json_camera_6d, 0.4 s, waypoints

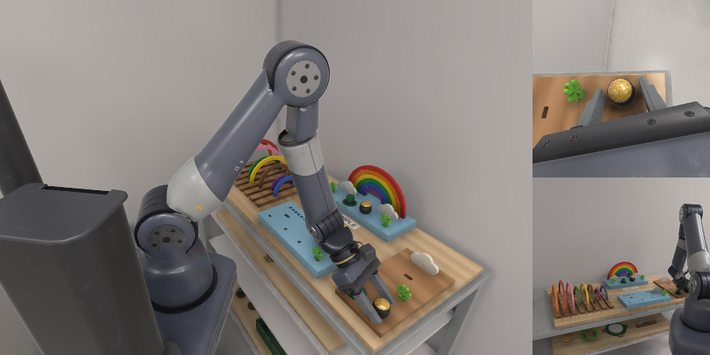R 253 286 684, 54 83 -9, -67 37 -64, 55. Base. Camera 640, -1 -87 -49
{"arm": {"position": [0.253, 0.286, 0.684], "rotation": [0.500, -0.411, -0.763, -0.674, 0.369, -0.640], "gripper": 0.055}, "base": [0.000, 0.000, 0.000]}

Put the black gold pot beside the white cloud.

{"arm": {"position": [0.252, 0.286, 0.684], "rotation": [0.503, -0.412, -0.760, -0.669, 0.371, -0.644], "gripper": 0.012}, "base": [0.000, 0.000, 0.000]}
